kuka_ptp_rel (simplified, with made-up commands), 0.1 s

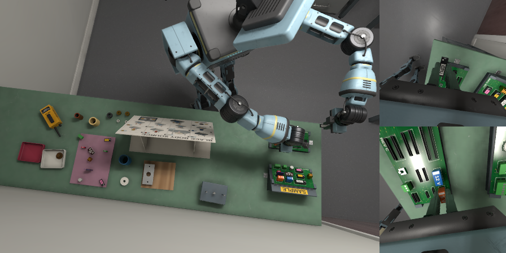R joints 105 -15 -111 38 -76 76 -8, 560 74 45, -1 -1 -100, 86 -51 0, 14. L joints 117 41 -109 77 -80 79 95, 576 306 124, 0 0 -100, 88 -48 0, 14. Torso joints 466. Base. Camera 555 -434 1302, -21 9 -97, 40 92 0

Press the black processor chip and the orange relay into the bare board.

R: PTP_REL {A1 0.08, A2 0.04, A3 0.02, A4 0.11, A5 0.01, A6 0.03, A7 0.06}
R: GRIP(0.4)
L: GRIP(0.4)
